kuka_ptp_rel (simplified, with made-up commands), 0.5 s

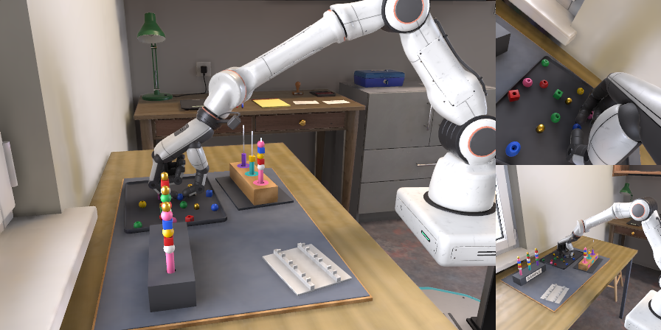R joints 0 29 91 10 28 -32, 769 48 16, 0 0 -100, 98 20 0, 0, tips 24 50 154, 26 81 156, 9 61 101, -14 57 90, -30 56 81. Torso joints 329. Base. Camera 623 981 427, -2 -94 -33, -100 2 0

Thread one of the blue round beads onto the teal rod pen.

PTP_REL {A1 1.72, A2 -6.79, A3 1.57, A4 0.53, A5 7.30, A6 -7.34}
GRIP(0.5)
SET_thumb({thumb_x 0.2, thumb_y 1.7, thumb_z 0.2})
SET_index({index_x -0.5, index_y -1.3, index_z 1.0})
SET_middle({middle_x 0.2, middle_y 0.5, middle_z -7.7})
SET_ring({ring_x 0.2, ring_y 1.0, ring_z -6.4})
SET_little({little_x -0.2, little_y 1.4, little_z -4.5})
